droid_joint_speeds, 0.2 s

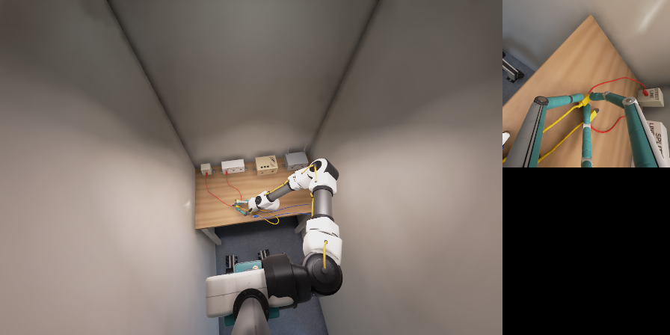R joints 84 27 -139 107 156 19 -15, 457 26 28, 27 67 -69, 93 0 36, 14, tips 0 -13 199, 12 7 199, -11 8 199. Torso joints 537. Base. Camera 42 -16 1225, 50 -7 -86, -14 -99 0

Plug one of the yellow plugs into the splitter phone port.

[0.19, -0.01, -0.06, 0.15, 0.11, 0.03, 0.00, 1.00, 0.000, 0.043, -0.016, -0.051, -0.029, -0.019, 0.050, -0.028, -0.023, 0.000, 0.000, 0.000, 0.00]
